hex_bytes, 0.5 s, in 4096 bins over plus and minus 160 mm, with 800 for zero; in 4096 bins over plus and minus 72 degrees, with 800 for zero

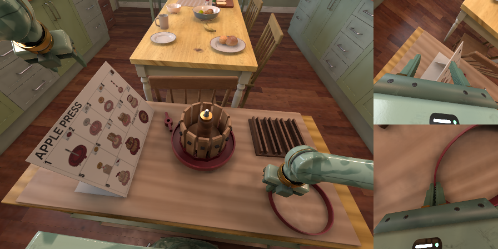R 295 568 160, 0 100 0, 93 0 -37, 3. L -366 262 442, -18 82 54, 95 -1 32, 72. Base. Head 7 52. Camera 596, 0 78 62, 100 0 0

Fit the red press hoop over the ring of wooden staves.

8067D0676800800800FEE800800800800800800580800800800800800
